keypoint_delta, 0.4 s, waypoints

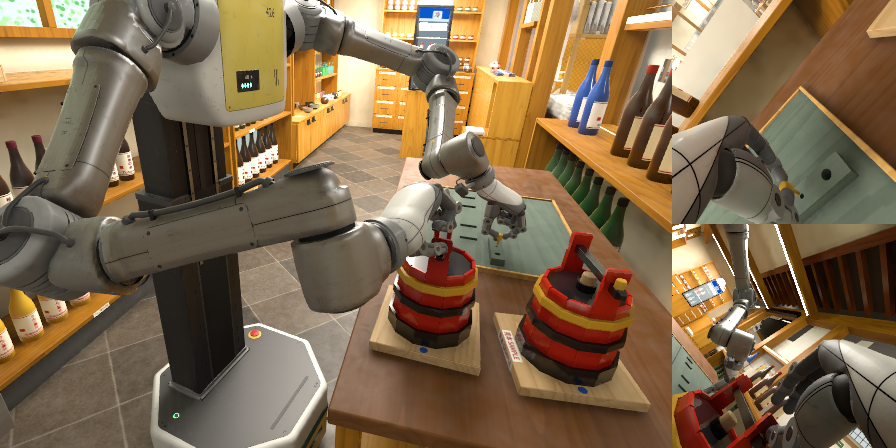R 161 249 503, 69 57 44, 22 -75 63, 21, tips 16 32 134, 26 69 136, 7 69 136, -11 43 71. L 407 415 837, 10 98 19, -95 4 30, 0, tips 18 -41 122, 19 -64 122, 7 -48 68, -11 -46 60. Base. Camera 1267, 2 43 90, 100 -4 0

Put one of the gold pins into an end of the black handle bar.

R500500500500500498499500499t500500500i500500500r500500500 L472425471498500499498501499t501490496i502509496m500500500r500500500 B500500500
